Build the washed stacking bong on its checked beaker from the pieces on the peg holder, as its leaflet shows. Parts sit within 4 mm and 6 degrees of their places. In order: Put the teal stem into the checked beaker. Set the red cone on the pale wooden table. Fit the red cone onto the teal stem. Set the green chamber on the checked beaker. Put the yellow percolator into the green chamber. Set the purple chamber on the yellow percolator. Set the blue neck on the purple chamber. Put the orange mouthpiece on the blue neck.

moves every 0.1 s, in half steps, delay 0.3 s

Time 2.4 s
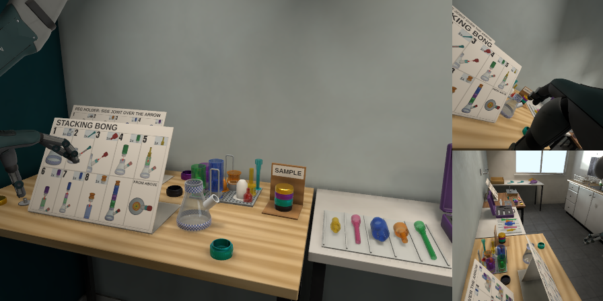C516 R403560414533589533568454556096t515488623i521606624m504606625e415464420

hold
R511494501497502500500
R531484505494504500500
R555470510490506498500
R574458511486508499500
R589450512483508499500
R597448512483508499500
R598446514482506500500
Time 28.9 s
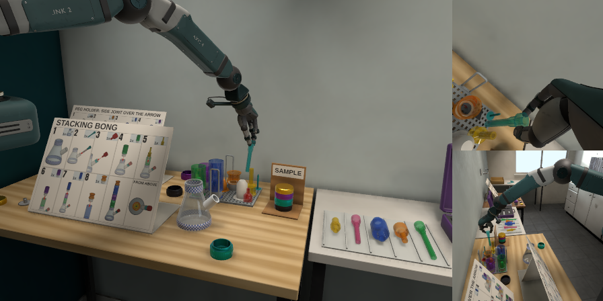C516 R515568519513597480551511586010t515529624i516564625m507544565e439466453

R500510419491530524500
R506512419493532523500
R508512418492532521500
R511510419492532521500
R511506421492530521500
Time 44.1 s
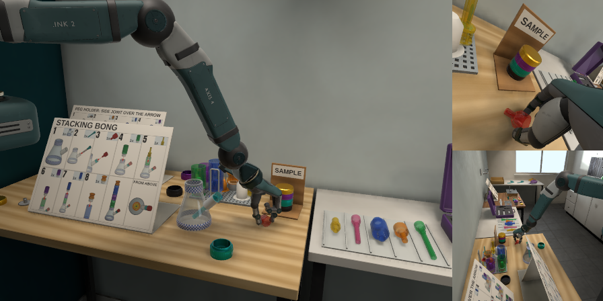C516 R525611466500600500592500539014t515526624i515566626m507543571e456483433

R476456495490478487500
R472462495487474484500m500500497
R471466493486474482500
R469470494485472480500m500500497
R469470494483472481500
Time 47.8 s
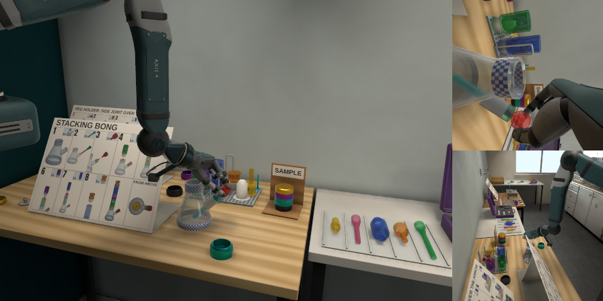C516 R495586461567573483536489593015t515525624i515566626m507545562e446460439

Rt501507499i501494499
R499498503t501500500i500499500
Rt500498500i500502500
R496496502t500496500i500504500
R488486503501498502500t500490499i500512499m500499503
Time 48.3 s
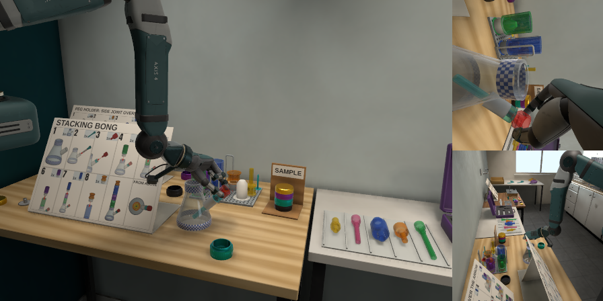C516 R494587461567572483535488593016t515525625i515567626m507545562e447461439

R478470510502498504500t500484499i500517499m500499507
R475450522507500510500t500489500i500513500m500499509
R478438534511504519500i500506500
R487438545516508526500m499500505
R495446553517512530500
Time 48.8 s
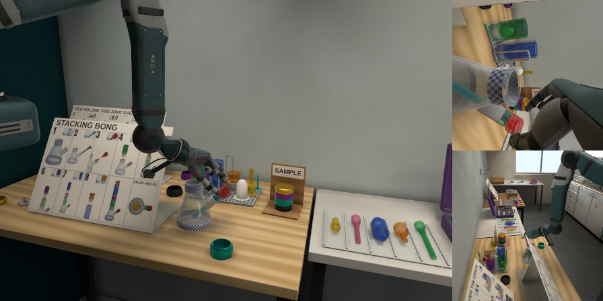C516 R491582463566573485535488593034t515513624i515581625m507543567e445458439

R492458562515512530500
R484468573514510533500m500500501
R474478586514510533500
R469486594514510531500
R466496598512510532500
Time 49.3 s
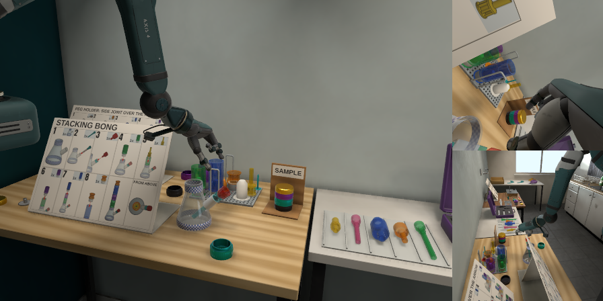C516 R487569478543590492547486587039t515510624i515584625m506543574e432440439

R466506598510512533500
R469518594510514533500
R473530588507516532500
R479538577506516528500
R482544564505514522500
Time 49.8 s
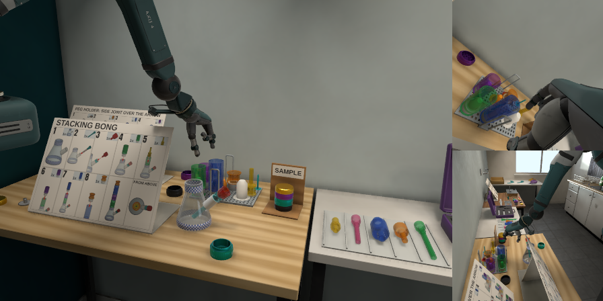C516 R479568500518598498558492581039t515510624i515584625m506543574e426440445

R488542542504510514500
R493534523501506508500
R497518508
R499506503
hold
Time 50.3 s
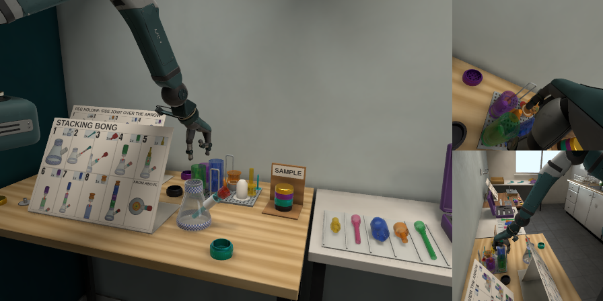C516 R474579516497600501568501573039t515510624i515584625m506543574e427452456

hold
R500520500
R500538500
R500546500
R500538500
R499522498
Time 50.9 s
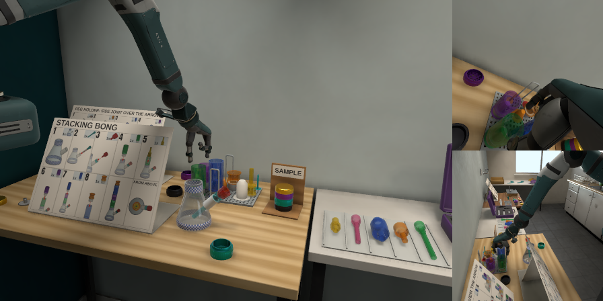C516 R474583516497600501568502573039t515510624i515584625m506543574e428456458

hold
hold
Rt500504500i500495500
hold
Rt500504500i500495500
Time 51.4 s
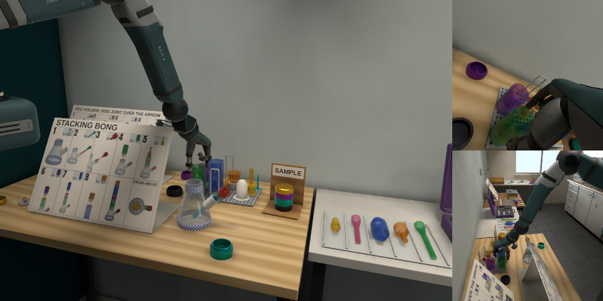C516 R474589516497600501568501573039t515510624i515584625m506543574e430460459

Rt500504500i500495500
Rt500504500i500495500
Ri500495500
Rt500501500i500498500
Rt500506499i500494499m500500499
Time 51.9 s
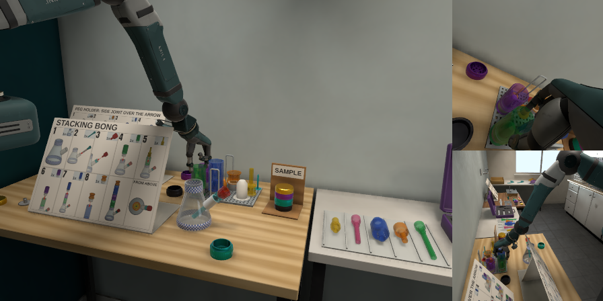C516 R474589516497600501568501573031t515514624i515577626m506543574e430460459

Rt500510498i501490498m500500497
Rt500512498i501488498
R500496500t501513498i502487498m500500497
R500478500m500500497
R500454500m500500497
R500434500i501488498m500500497
R499424498
R500424485496500502500m500500497
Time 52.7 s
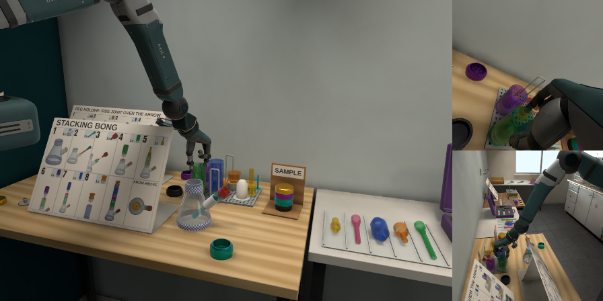C516 R474586516497600501568501573028t515516624i516575625m506543569e429458459

R500430465493500503500
R500448435485502506500m500500497
R502462410481502511500
R503460401477500512500
R503450401479500511500m500501499
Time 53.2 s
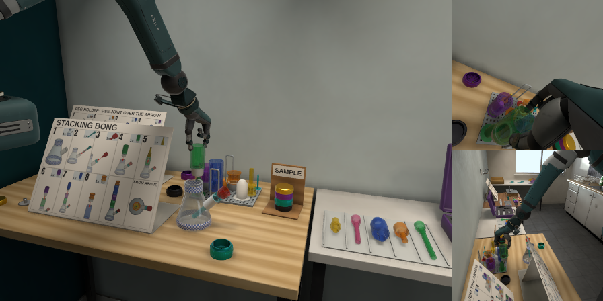C516 R474567509495600496569506572028t515516624i515575625m506543565e424442450

R501448397489502500500
R499456393500504489500
R496468397509506481500
R498482409512508477500
R498500435509506481500
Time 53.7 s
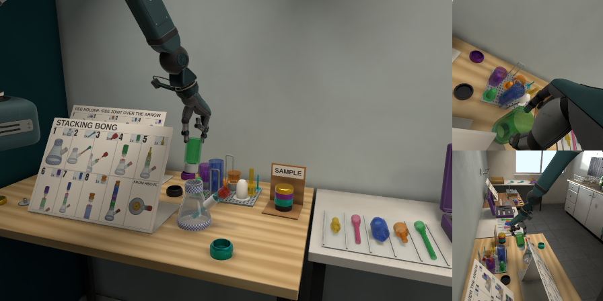C516 R473556483492599485570516570029t515516624i515575625m506544563e420428435

R500514461506504489500
R503514481502502495500
hold
hold
hold
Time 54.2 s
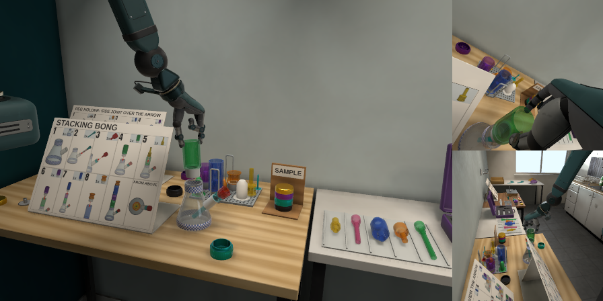C516 R473556469506600492574501567029t515516624i515575625m506544563e418424428

R502506499
R502512499499498498500
R499512498
R499508498
R500504500
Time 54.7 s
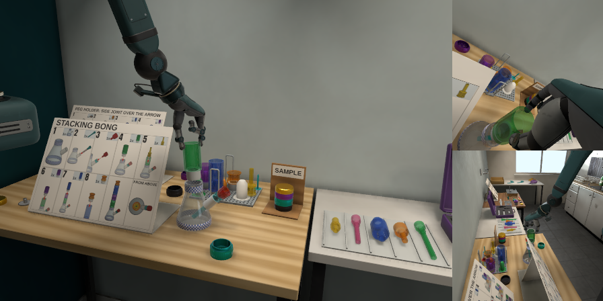C516 R473557468506599492574501567029t515516624i515575625m506544563e419425429

R499502503
R495502504500498500500
R493502505
R495504504
R499508503
